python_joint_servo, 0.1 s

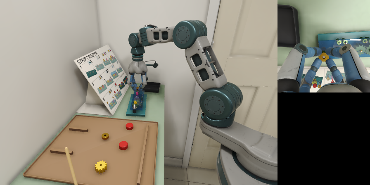R joints 40 -4 29 77 0 74 -84, 547 -365 863, 0 0 -100, 66 75 0, 22, tips 0 -20 156, 20 0 156, 0 21 156, -21 0 156. Torso joints 448. Base. Camera 377 441 1232, 18 -88 -44, -98 -20 0
arm.servo_j([0.693, -0.066, 0.508, 1.349, -0.006, 1.286, -1.467])
arm.gripper.move(0.022)
arm.move_thumb(0.000, -0.020, 0.156)
arm.move_index(0.020, 0.000, 0.156)
arm.move_middle(0.000, 0.021, 0.156)
arm.move_ring(-0.021, 0.000, 0.156)
torso.move(0.448)
base.move(0.000, 0.000, 0.000)

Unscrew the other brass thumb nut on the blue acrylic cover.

arm.servo_j([0.747, -0.144, 0.515, 1.339, -0.003, 1.290, -1.909])
arm.gripper.move(0.007)
arm.move_thumb(0.000, -0.012, 0.152)
arm.move_index(0.006, 0.000, 0.149)
arm.move_middle(0.000, 0.007, 0.149)
arm.move_ring(-0.008, 0.000, 0.150)
